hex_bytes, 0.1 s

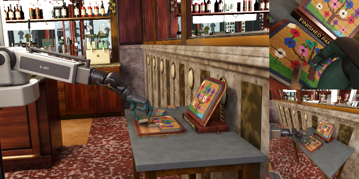R 27 355 1332, 13 99 1, 99 -13 6, 37, tips 15 17 122, 23 69 123, 6 69 123, -8 29 65, -17 31 56. Base. Camera 410, -1 16 99, 100 4 0

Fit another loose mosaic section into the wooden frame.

8007FE82D800800800C1C800800800800800800800800800800800800800800800800800800
